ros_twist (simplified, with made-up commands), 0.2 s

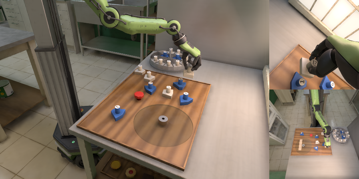R 651 -345 126, -1 -2 -100, 91 -42 0, 15, tips 15 32 124, 24 61 125, 7 63 125, -10 43 56. Base. Camera 300 -1174 568, 7 83 -56, 100 -9 -1

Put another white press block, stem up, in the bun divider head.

twist: {linear: {x: 0.002, y: 0.002, z: 0.000}, angular: {x: 0.02, y: 0.00, z: 0.01}}
gripper: {position: 0.000}
thumb: {thumb_x: 0.006, thumb_y: 0.001, thumb_z: -0.001}
index: {index_x: 0.000, index_y: 0.000, index_z: 0.000}
middle: {middle_x: 0.000, middle_y: 0.000, middle_z: 0.000}
ring: {ring_x: 0.000, ring_y: 0.000, ring_z: 0.000}
cmd_vel: {linear: {x: 0.000, y: 0.000}, angular: {z: 0.56}}
